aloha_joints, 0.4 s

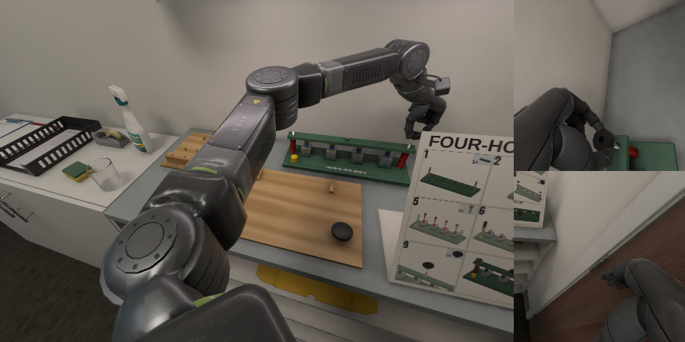R joints 117 82 -62 120 -85 102 -142, 350 -364 310, 0 0 -100, 100 0 0, 96, tips 15 -12 123, 21 106 124, 4 106 125, -13 107 122, -28 104 102. L joints 103 44 -95 55 99 -58 -8, 676 350 136, -1 0 -100, -95 30 1, 12, tips 15 -29 124, 15 -66 125, 6 -45 63, -10 -42 56, -22 -42 51. Torso joints 247. Base. Head 62 39. Camera 74 74 494, 31 69 -66, 88 -47 -7
[1.803, 0.763, -1.667, 0.959, 1.733, -1.007, -0.132, 0.12, 0.015, -0.029, 0.124, 0.015, -0.066, 0.125, 0.006, -0.045, 0.063, -0.010, -0.042, 0.056, -0.022, -0.042, 0.051, 2.035, 1.431, -1.082, 2.098, -1.485, 1.787, -2.474, 1.00, 0.015, -0.012, 0.123, 0.021, 0.106, 0.124, 0.004, 0.106, 0.125, -0.013, 0.107, 0.122, -0.028, 0.104, 0.102, 0.247, 0.000, 0.000, 0.000, 1.085, 0.684]

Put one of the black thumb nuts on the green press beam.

[1.795, 0.763, -1.667, 0.958, 1.728, -0.992, -0.132, 0.00, 0.016, -0.041, 0.120, 0.017, -0.054, 0.122, 0.006, -0.045, 0.063, -0.011, -0.042, 0.056, -0.022, -0.042, 0.051, 2.036, 1.431, -1.082, 2.097, -1.485, 1.787, -2.474, 1.00, 0.015, -0.012, 0.123, 0.021, 0.106, 0.124, 0.004, 0.106, 0.125, -0.013, 0.107, 0.122, -0.028, 0.104, 0.102, 0.247, 0.000, 0.000, 0.000, 1.082, 0.683]
